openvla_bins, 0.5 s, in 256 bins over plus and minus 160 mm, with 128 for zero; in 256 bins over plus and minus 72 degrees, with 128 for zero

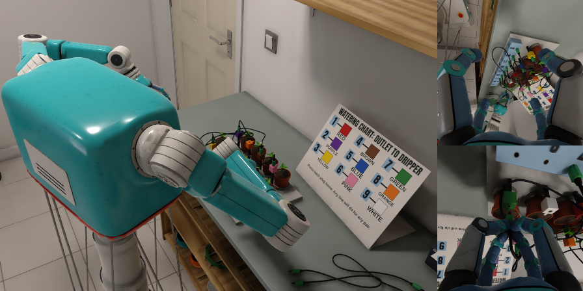R 117 118 1330, 43 46 78, -1 -86 51, 5, tips 0 -9 121, 9 0 120, 0 9 121, -10 0 121. L -234 -141 1496, 52 77 36, 2 -43 90, 99, tips 0 56 123, 56 0 123, 0 -56 123, -56 0 124. Base. Camera 1003, 0 -81 -59

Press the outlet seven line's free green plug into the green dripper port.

128 127 129 127 128 129 0 128 128 128 128 128 128 128 128 128 128 128 128 128 128 128 128 128 128 201 128 128 128 128 128 128 128 128 128 128 128 128 128 128 128
